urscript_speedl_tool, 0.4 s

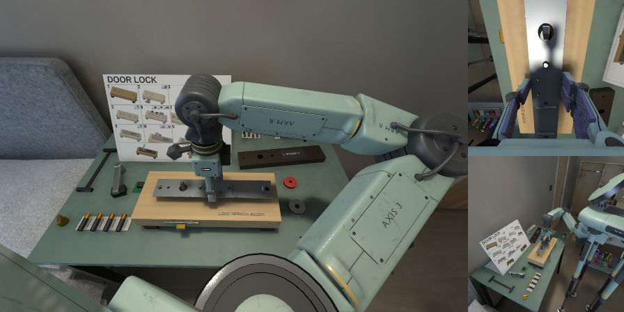R -54 411 266, 0 100 0, 2 0 100, 54. Base. Head 22 48. Camera 538, 0 74 67, 100 0 0

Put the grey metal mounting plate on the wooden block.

speedl(in_tool([0.000, 0.000, 0.022, 0.00, 0.00, 0.00]), a=5)
rq_move(162)
set_base([0.000, 0.000, 0.000])
set_head([0.00, 0.00])
